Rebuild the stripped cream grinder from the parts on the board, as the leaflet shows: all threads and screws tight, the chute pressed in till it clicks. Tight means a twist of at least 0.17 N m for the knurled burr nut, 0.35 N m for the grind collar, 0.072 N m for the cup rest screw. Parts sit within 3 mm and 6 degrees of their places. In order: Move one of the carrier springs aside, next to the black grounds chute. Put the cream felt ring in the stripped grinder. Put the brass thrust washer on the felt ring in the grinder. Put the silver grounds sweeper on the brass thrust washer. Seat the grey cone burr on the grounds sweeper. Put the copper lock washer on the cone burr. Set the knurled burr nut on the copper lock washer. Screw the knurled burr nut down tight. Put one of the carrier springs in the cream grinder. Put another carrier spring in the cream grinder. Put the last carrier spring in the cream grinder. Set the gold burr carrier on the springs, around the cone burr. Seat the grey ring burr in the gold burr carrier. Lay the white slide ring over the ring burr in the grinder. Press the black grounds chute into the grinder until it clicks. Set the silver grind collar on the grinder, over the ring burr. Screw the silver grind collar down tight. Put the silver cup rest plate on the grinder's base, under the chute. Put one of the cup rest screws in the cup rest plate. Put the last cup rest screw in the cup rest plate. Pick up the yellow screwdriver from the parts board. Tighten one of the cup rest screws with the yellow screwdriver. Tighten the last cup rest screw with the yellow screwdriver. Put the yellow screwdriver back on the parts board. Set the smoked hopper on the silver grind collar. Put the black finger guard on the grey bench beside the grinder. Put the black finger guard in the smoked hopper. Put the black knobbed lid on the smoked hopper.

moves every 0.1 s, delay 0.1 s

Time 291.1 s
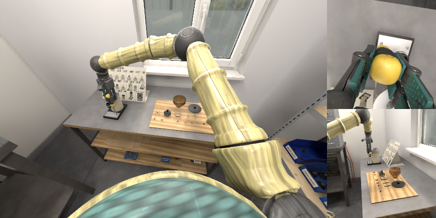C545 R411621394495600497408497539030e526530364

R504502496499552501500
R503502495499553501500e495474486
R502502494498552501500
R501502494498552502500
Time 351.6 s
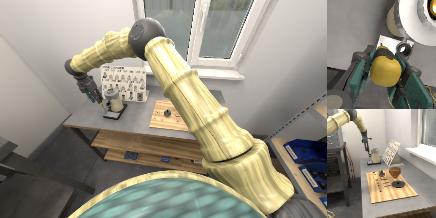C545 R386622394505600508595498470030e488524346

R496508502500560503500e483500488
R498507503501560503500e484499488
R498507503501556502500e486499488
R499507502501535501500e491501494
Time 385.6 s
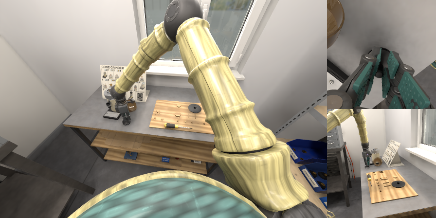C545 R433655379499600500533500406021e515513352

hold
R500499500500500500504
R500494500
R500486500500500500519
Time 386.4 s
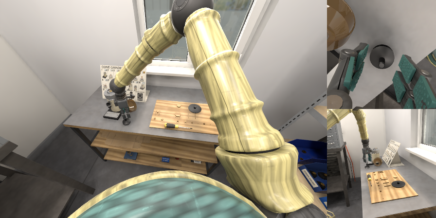C545 R434644382495600500531501405065e521507351

R520489536494519526533e566505515
R517495537496519525519e567519520
R510502534498515520500
R502508531499511515500
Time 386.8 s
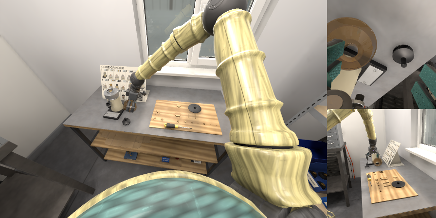C545 R441640398458591500501500400112e550511357

R496513529500509512500
R494516527501508510500
R495514520501506508500
R496509513501504506500
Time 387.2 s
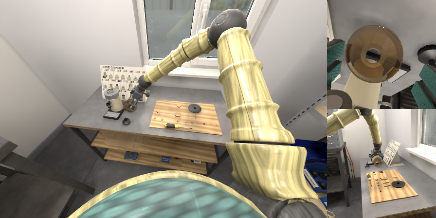C545 R440645409445583506490500401112e556522363

R498504507
R499502502
hold
hold
R496504499
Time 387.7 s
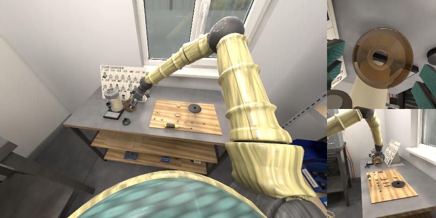C545 R439647411443582507488500401112e557524364

R493508498
R491511498
R491512500
R491513501e494514506
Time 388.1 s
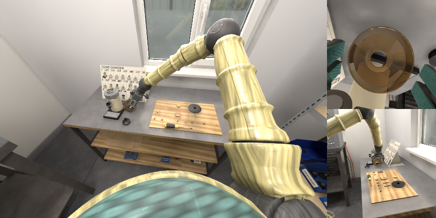C545 R437649411443582507488500401112e554526365

R491513501e494513505
R492512501e492510504
R492510500e491508503
R494507500e493506502
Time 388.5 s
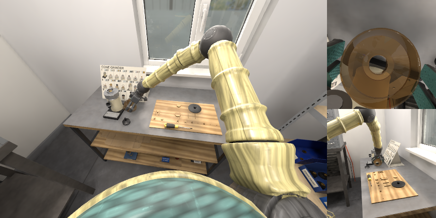C545 R433655411443582507488500401112e550531367

R497505500e496504501
R499503500e498502501
Re499500500
hold
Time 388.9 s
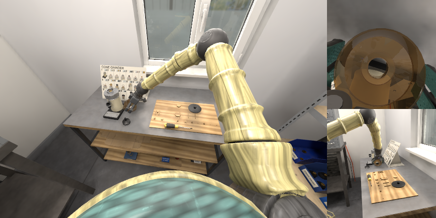C545 R431658411443582507488500401112e548533368

hold
R500499500500500500491
hold
hold
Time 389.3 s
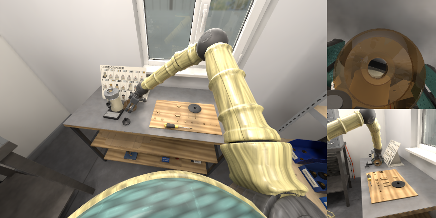C545 R432658411443582507488500401108e548533368

hold
hold
R501495499
R504490499
R508483499
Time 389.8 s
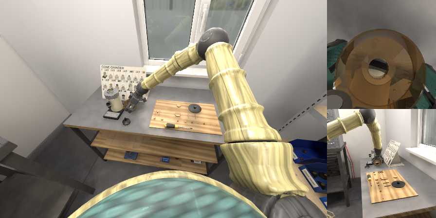C545 R432656411443582507488500401107e549532367

R510479499
R509480499
R507486498
R503493499
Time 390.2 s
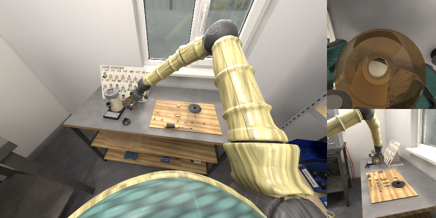C545 R436648411443582507488500401107e554525365

hold
hold
hold
R501494499500496498500
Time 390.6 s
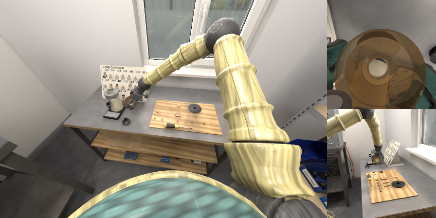C545 R436648411443582507488500401107e554525365

R502487498500492495500
R503476497500485490500
R504466494500478485500e493487494
R504456494502473481500e484481491
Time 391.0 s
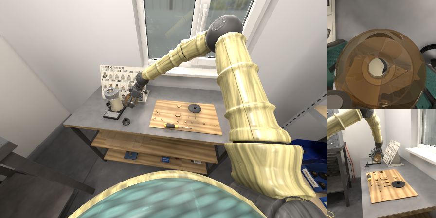C545 R438638409454589496510501400107e554522363

R504452493505469479500e474475487
R501449494508467477500e464470482
R497449496512466477500e458468478
R492450499515465478500e455466474
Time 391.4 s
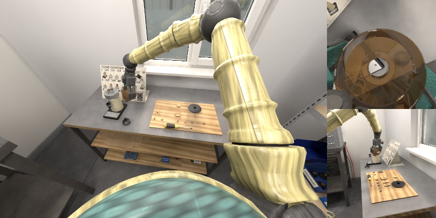C545 R439617407488599493556501417107e541510356

R487452501518465479500e454466470
R478457504522465481500e455469469
R469464507522466485500
R460476510516474491500
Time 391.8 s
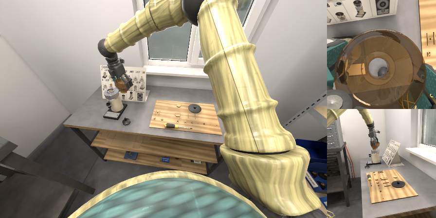C545 R432600409510598518587500451107e527500347

R454489511510483495500e460507491
R451498512507488498500e461517497
R452503511506489499500e464520499
R462508508505491500500
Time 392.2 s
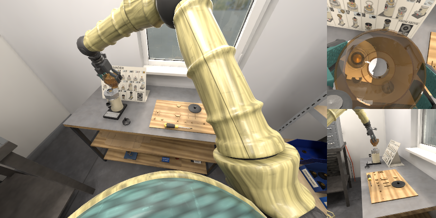C545 R410596414510593535597499476107e507503342

R474513505503494500500
R486515504
R493513502
R498507500
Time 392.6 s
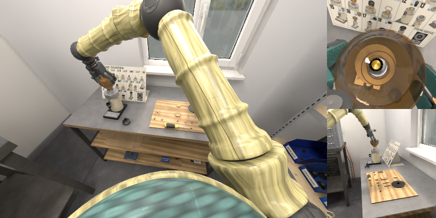C545 R403601416508592537598499481107e500508343

hold
hold
hold
R500503500
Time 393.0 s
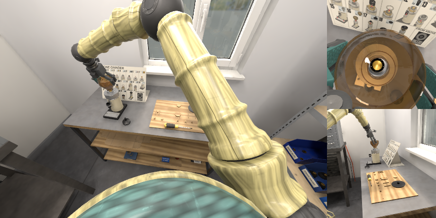C545 R403602416508592537598499481107e500509343

R500506501
R500507501
R500508500
R500509499
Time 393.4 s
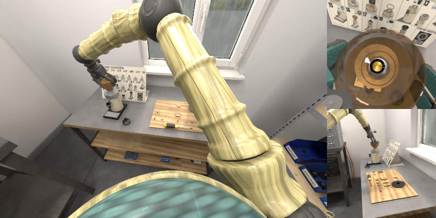C545 R403605417508592537598499481107e499510343

R500508499
R500505500
hold
hold
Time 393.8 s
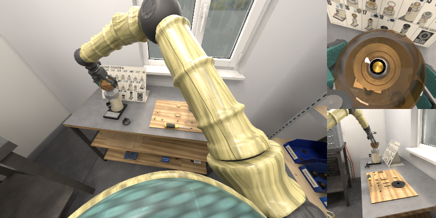C545 R403608417508592537598499481107e499511344

hold
R500500499500500500510
hold
hold
hold
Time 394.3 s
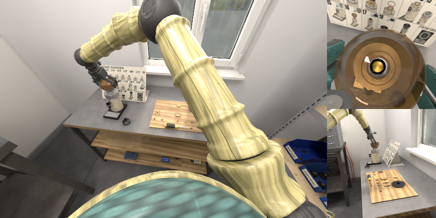C545 R403608416508592537598499481112e499511344

R500497500e503500502
R500491500e504498501
R500481500e504493497
R500468499e505488494
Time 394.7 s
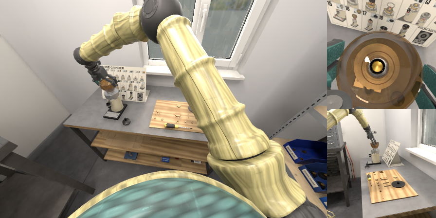C545 R403604416508592537598499481112e500510343

R505463493500500500495e512482493
R514466483498500501500
R523478472496499501488
R529491464495499501500
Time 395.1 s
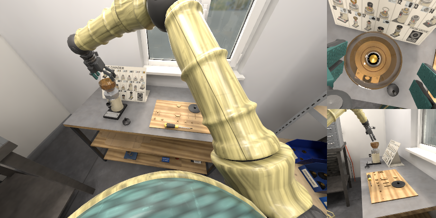C545 R407591412507593536598500482104e505503341

R532501460494500501492e537477496
R533504459493500501500e539481498
R533507460492499501491e536485499
R532512461492499500500e534489500
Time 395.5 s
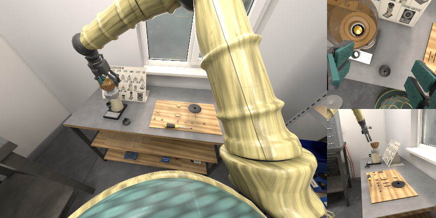C545 R420591395504596529598501483089e520492338

R527522466492499500491e527498505
R519534475492499501500e518508512
R511542486492500501493e507517517
R505546495493500500500e499523520
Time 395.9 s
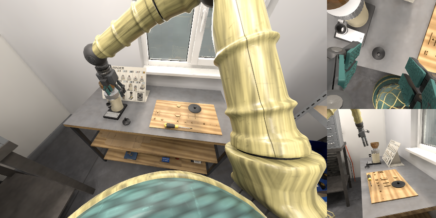C545 R430602382502598519599500484071e532490340

R500547499494499500494e495527521
R499547500494499501500e494528521
R499547500494499501493e494529520
R499546501495499501500e494530519
